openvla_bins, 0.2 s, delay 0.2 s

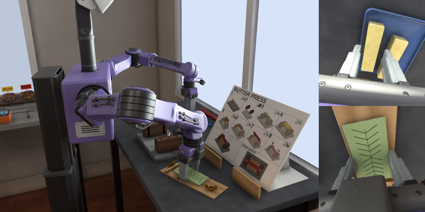R 112 249 1160, -5 92 40, -67 27 -69, 63. L 166 11 1680, 3 94 33, 39 30 -87, 42. Base. Camera 651, -3 -94 -33

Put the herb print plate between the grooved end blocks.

127 111 122 128 128 128 158 128 128 128 128 128 128 114 128 128 128
